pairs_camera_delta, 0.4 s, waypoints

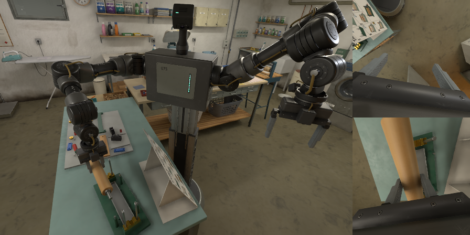R -361 226 780, -5 85 53, 79 -29 53, 43. L 347 63 527, -5 85 52, 94 22 -28, 110. Base. Camera 1668, 5 -85 -52

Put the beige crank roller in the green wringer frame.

R: position x=+16 y=+11 z=-15 rotation rx=-0.3 ry=-0.6 rz=-0.5 grip=-14 | L: position x=+0 y=-1 z=+1 rotation rx=-0.1 ry=+0.0 rz=+0.0 | base forward=+0 left=+0 turn_left=+0.0
